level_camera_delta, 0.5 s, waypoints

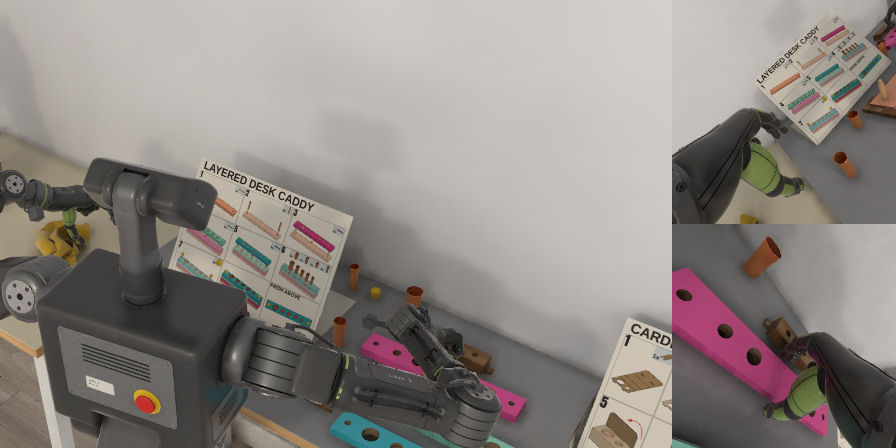R 277 1272 1330, 26 96 -11, 52 -5 85, 71, tips 15 2 125, 24 89 126, 6 88 125, -10 40 66, -22 39 60. L -479 1117 1577, 32 94 16, -78 35 -52, 70, tips 15 -5 124, 24 -89 125, 6 -90 125, -10 -40 66, -21 -39 59. Base. Camera 1300, 3 57 82, 100 -4 0

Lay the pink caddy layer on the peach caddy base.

R500510500501499501486t500508500i500493500m500495500r500501500l500500500 L500499499500500500501t500501500i500501500m500500500r500499500l500500500 B500500500
